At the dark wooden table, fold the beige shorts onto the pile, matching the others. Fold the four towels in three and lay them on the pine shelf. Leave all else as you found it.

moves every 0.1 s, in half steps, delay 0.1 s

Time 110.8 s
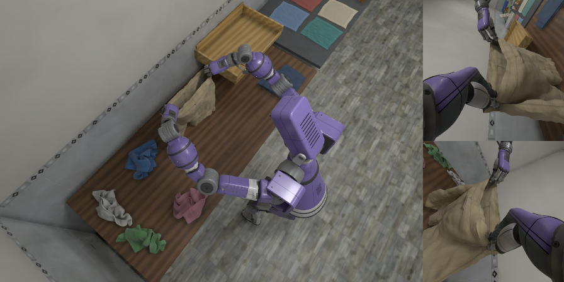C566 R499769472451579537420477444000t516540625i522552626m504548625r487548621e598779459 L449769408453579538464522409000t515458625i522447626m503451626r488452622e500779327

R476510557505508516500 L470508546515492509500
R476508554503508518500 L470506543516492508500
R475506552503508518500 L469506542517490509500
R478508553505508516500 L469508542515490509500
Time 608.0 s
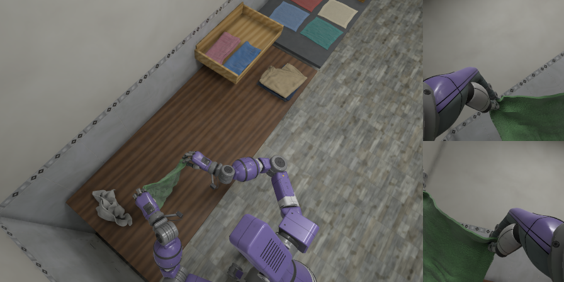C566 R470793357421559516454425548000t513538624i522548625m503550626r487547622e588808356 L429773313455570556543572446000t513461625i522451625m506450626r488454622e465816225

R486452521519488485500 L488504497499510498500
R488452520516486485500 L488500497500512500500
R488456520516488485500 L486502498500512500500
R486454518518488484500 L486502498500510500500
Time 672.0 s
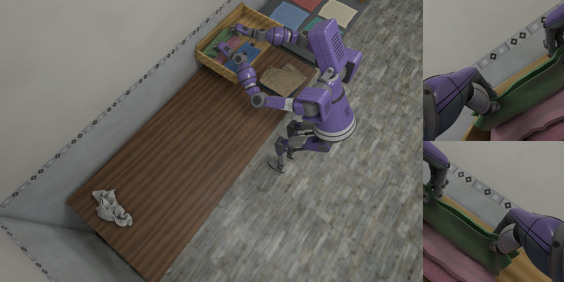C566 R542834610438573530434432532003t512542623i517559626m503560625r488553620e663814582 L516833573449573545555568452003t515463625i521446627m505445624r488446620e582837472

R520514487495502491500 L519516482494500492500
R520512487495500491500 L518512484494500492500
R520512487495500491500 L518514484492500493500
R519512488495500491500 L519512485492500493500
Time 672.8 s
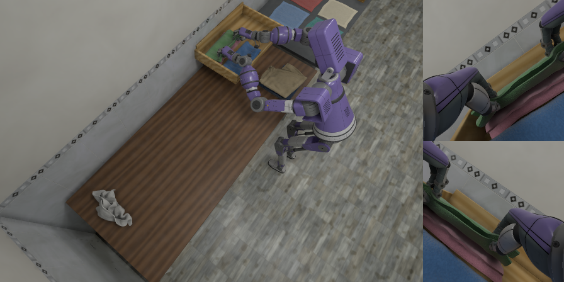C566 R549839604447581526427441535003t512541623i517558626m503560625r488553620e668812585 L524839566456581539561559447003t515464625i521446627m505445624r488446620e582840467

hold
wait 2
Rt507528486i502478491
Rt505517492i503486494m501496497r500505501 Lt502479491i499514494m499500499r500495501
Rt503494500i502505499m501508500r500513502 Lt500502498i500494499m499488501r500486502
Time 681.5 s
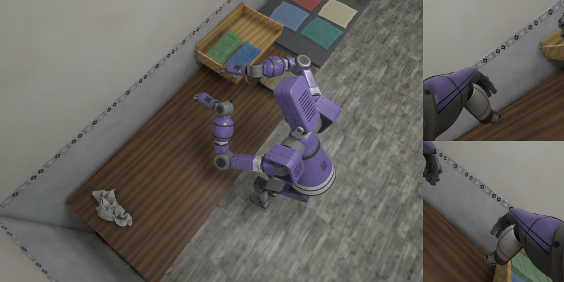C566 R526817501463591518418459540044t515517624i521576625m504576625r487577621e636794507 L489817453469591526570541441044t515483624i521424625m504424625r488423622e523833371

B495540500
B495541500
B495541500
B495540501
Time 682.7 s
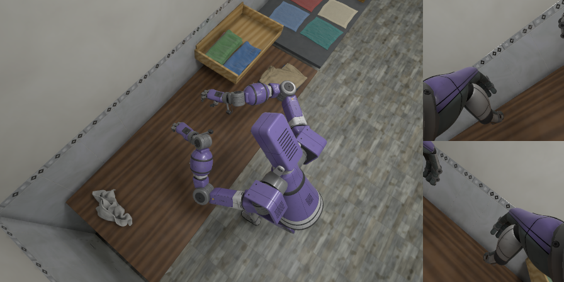C566 R498817454463591518418459539044t515517624i521576625m504576625r487577621e608794460 L461817406469591526570541441044t515483624i521424625m504424625r488423622e495833324

B495539501
B495538501
B495538500
B495538500
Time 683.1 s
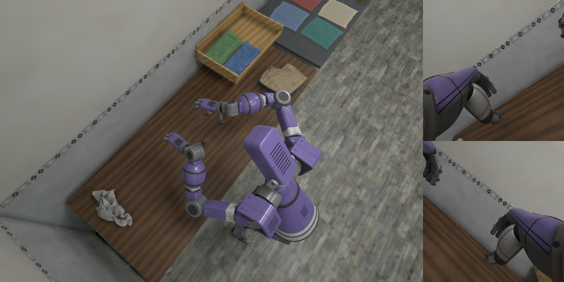C566 R489817438463591517418459539044t515517624i521576625m504576625r487577621e599794445 L452816390469591526570541441044t515483624i521424625m504424625r488423622e486833309

B496537500
B496537501
B495536501
B495535500
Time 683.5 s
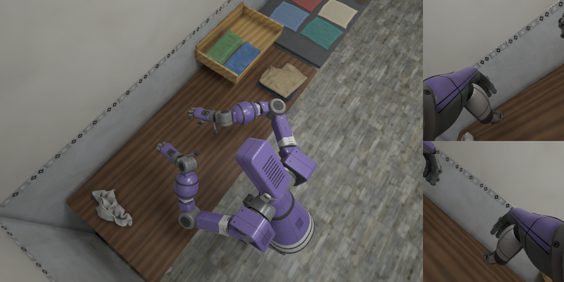C566 R480817424463591517417459539044t515517624i521576625m504576625r487577621e591794431 L444817376469591526570541442044t515483624i521424625m504424625r488423622e478833294

B496534500
B496533500
B496533500
B496532501
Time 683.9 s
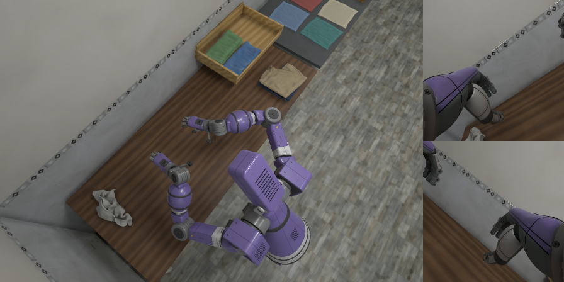C566 R471817409463591517417459539044t515517624i521576625m504576625r487577621e581794414 L435817361469591526570541441044t515483624i521424625m504424625r488423622e468833278

B496531501
B496531500
B496530500
B496528500
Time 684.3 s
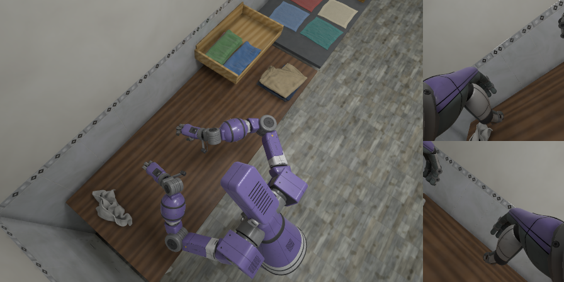C566 R464817397463591517417459539044t515517624i521576625m504576625r487577621e574794402 L428817349469591526570541442044t515483624i521424625m504424625r488423622e461833266

B497527500
B497526500
B497525501
B497524501
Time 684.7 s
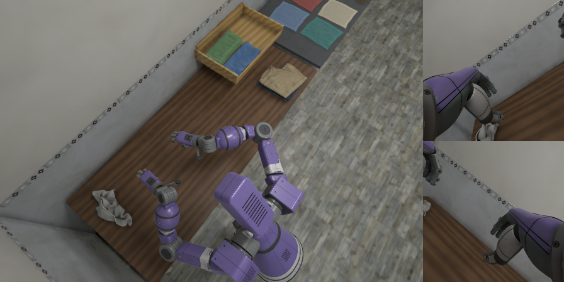C566 R458817387463591517417459539044t515517624i521576625m504576625r487577621e568794392 L422817339469591526570541442044t515483624i521424625m504424625r488423622e455833255

B497523500
B497521500
B497520500
B498519500
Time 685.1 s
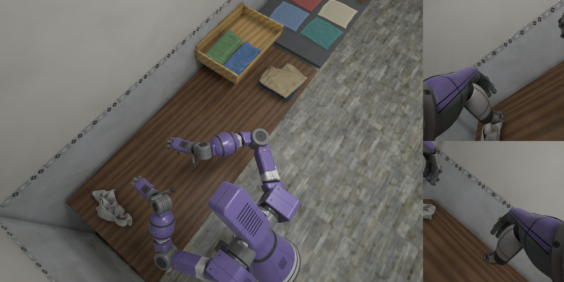C566 R454817379463591517417459539044t515517624i521576625m504576625r487577621e564794386 L418817331469591526570541442044t515483624i521424625m504424625r488423622e452833249

B498518500
B498517500
B498516500
B498514501
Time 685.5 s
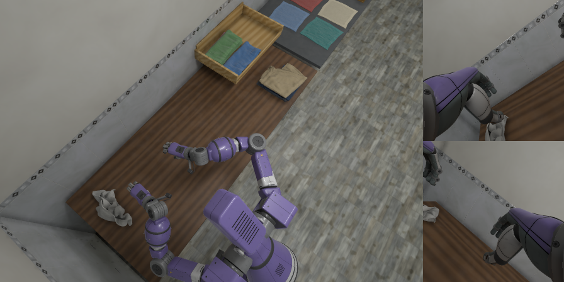C566 R450817372463591517417459539044t515517624i521576625m504576625r487577621e560794378 L414817324469591526570541442044t515483624i521424625m504424625r488423622e447833242

B498512501
B499511500
B499510500
B499509500
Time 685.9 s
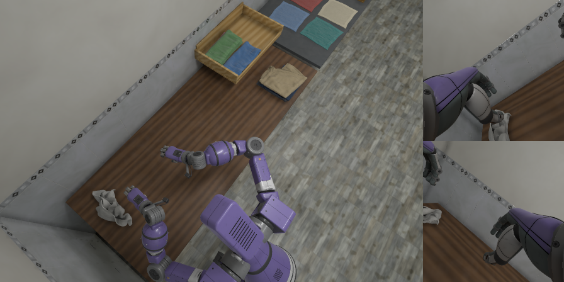C566 R447817367463591517417459539044t515517624i521576625m504576625r487577621e556794373 L411817319469591526570541442044t515483624i521424625m504424625r488423622e444833236

B499507500
B499506500
B499504500
B500503500
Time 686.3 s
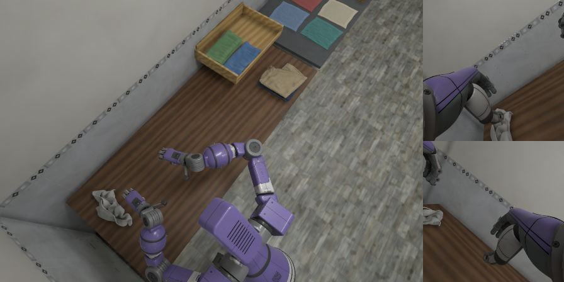C566 R445816365463591517417459539044t515517624i521576625m504576625r487577621e555794370 L409817316469591526570541442044t515483624i521424625m504424625r488423622e443833233

hold
hold
hold
hold
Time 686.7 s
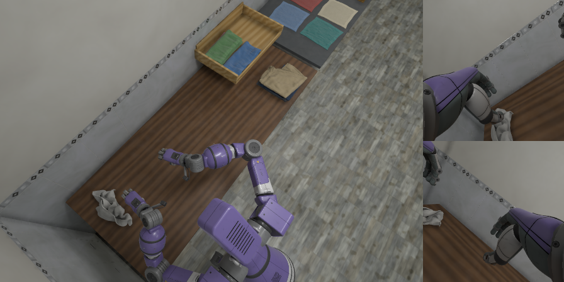C566 R445817364463591517417459539044t515517624i521576625m504576625r487577621e555794370 L409817316469591526570541442044t515483624i521424625m504424625r488423622e442833233

hold
hold
B504501505
B513505519
B525511536
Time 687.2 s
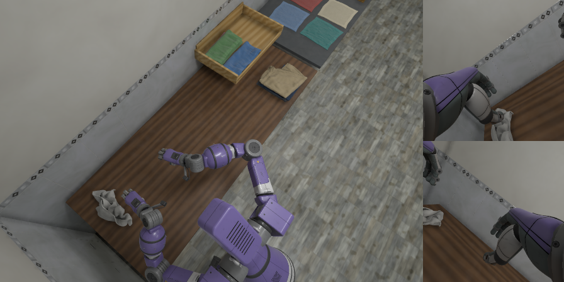C566 R443816363462591517417459538044t515517624i521576625m504576625r487577621e549794371 L408816315468591526571541443044t515483624i521424625m504424625r488423622e440833231

B536516550
B543519559
B545521563
B543520561
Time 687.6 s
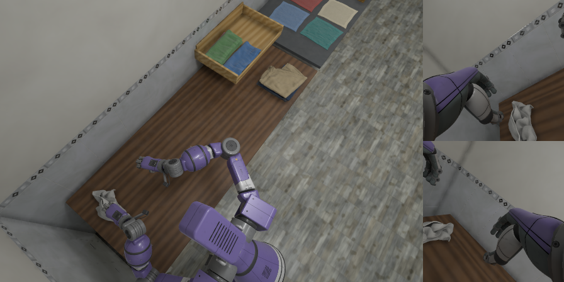C566 R413817351461591512413459526044t515517624i521576625m504576625r487577621e521794372 L384817298465591521578541453044t515483624i521424625m504424625r488423622e430833220

B537517554
B527512539
B515506521
hold
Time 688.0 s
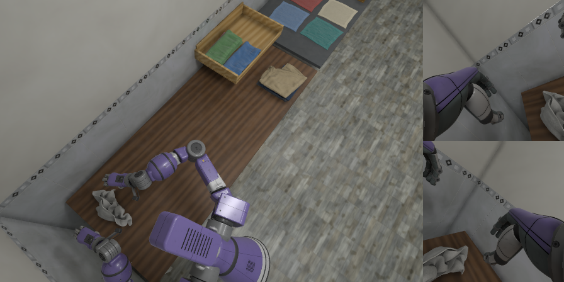C566 R379817329460592505409460512044t515517624i521576625m504576625r487577621e482794368 L359817273463591516585540466044t515483624i521424625m504424625r488423622e417833204

hold
hold
hold
hold
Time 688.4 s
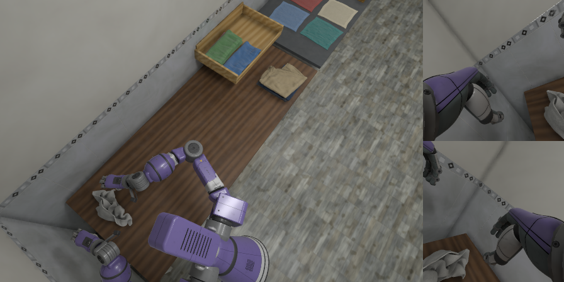C566 R379816328459591505409459511044t515517624i521576625m504576625r487577621e480794368 L360816271462591515585541467044t515483624i521424625m504424625r488423622e417833203

hold
hold
R490526495501496502500t500503500i500498500m500498500r500498500
R479552488500490506500t500505500i500495500m500495500r500495500
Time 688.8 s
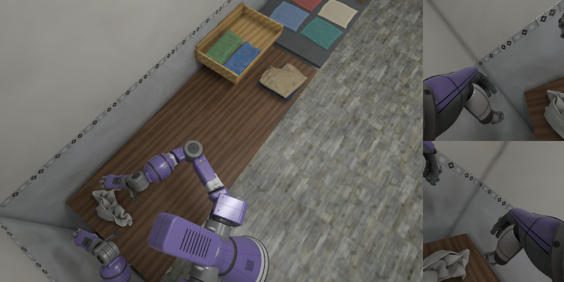C566 R378816328459591505409459511044t515517624i521576625m504576625r487577621e480794368 L359816271462591515585541467044t515483624i521424625m504424625r488423622e417833203

R474562486498488507500t500502500i500499500m499500500
R474560486500488506500t500508499i500496500m500498500
R476560485501490508500t500501500i500498500m500498500
R476560487501490508500t500504500i500497500m500498500e491534492
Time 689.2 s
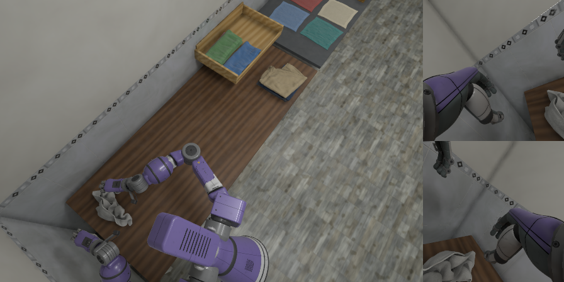C566 R373829325455589501411455503037t515521624i521573625m504574625r487572621e478802367 L359817271462591515585541467044t515483624i521424625m504424625r488423622e417833203

R476560487500488506500t501510498i500494499m500496499e490530491
R476562487498488507500t500499500i500501500m500499500e490536489
R474560486498490507500i500502500
R474562486500490506500
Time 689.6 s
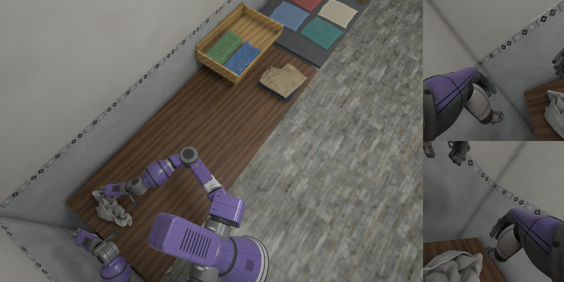C566 R366844322450587496414450495028t516527623i521569625m504571625r487572621e475812364 L359816271462591515585541467044t515483624i521424625m504424625r488423622e417833203

R476560487501488508500
R476558487501488508500
R475544489
R477534493
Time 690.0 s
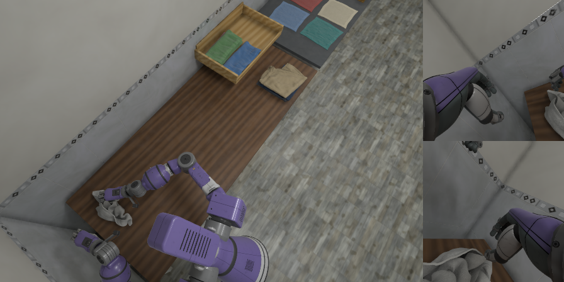C566 R361856318446584493417446488033t515523624i521571625m504571625r487572621e472820359 L359817271462591515585541467044t515483624i521424625m504424625r488423622e417833203

R478530493
R477530493
R477530495
R477528495
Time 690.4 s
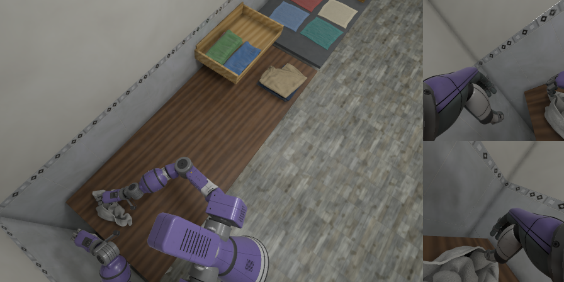C566 R356863317446584493417446488033t515523624i521572625m504571625r487572621e469824356 L359816271462591515585541467044t515483624i521424625m504424625r488423622e417833203

R478530493
R481526494
R487516498
hold
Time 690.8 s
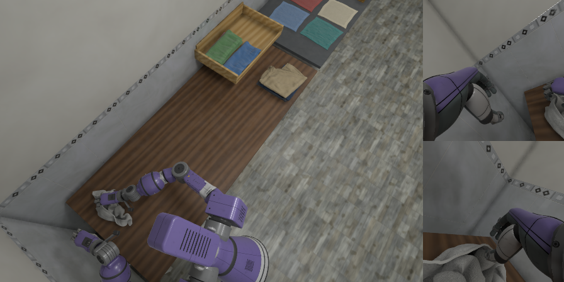C566 R351869316446584492417446488033t515523624i521572625m504571625r487572621e465828350 L359817271462591515585541467044t515483624i521424625m504424625r488423622e417833203

R500500500
hold
hold
hold
R495504498
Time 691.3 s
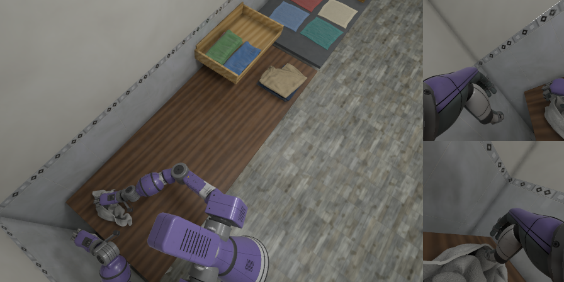C566 R351869316446584493417446488033t515523624i521572625m504571625r487572621e465828349 L359817271462591515585541467044t515483624i521424625m504424625r488423622e417833203

R489508498
R486508496
R486506496
R484504497
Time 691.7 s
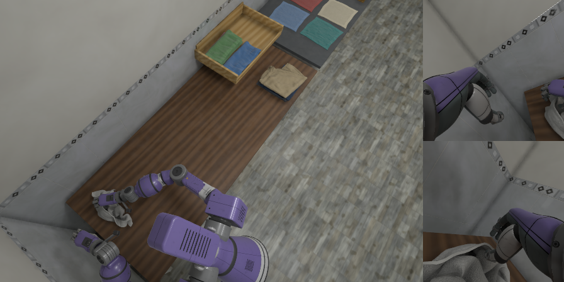C566 R348871315446584493417446488033t515523624i521572625m504571625r487572621e463828347 L359817271462591515585541467044t515483624i521424625m504424625r488423622e417833203

R484502497
R484500497
R484498495
R484498497
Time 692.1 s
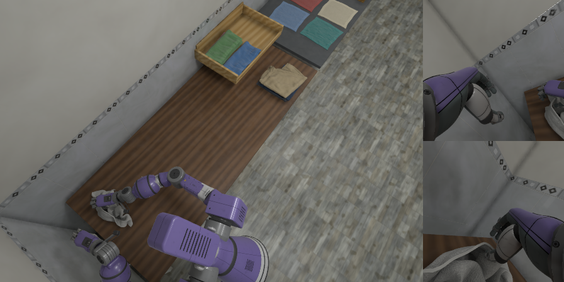C566 R344871314446584493417446488033t515523624i521572625m504571625r487572621e459827343 L359817271462591515585541467044t515483624i521424625m504424625r488423622e417833203

R485500494
R486500496
R485496499
R485494501
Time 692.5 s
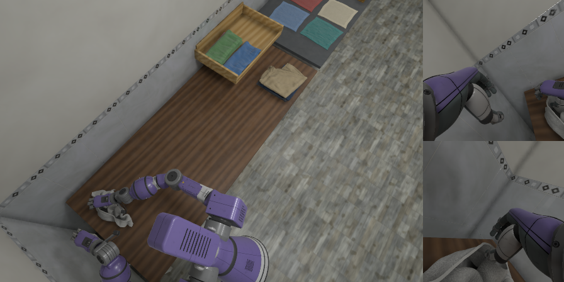C566 R342871313446584493417446488033t515523624i521572625m504571625r487572621e457826341 L359817271462591515585541467044t515483624i521424625m504424625r488423622e417833203

R487496500
R492498501
hold
hold
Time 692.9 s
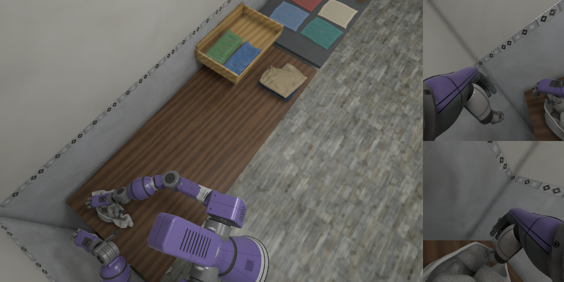C566 R339870314446584493417446488033t515523624i521572625m504571625r487572621e455824338 L359817271462591515585541467044t515483624i521424625m504424625r488423622e417833203

hold
hold
hold
R502500499
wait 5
R499506498501498496500
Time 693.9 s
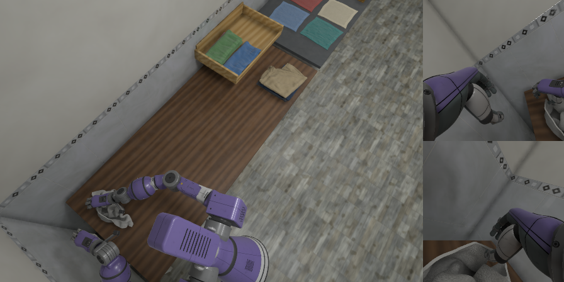C566 R340870314446584493417446488033t515523624i521572625m504571625r487572621e455825338 L359817271462591515585541467044t515483624i521424625m504424625r488423622e417833203

R497510499501496491500
R497512499501496489500
R500512500501498489500
R500514500502498489500
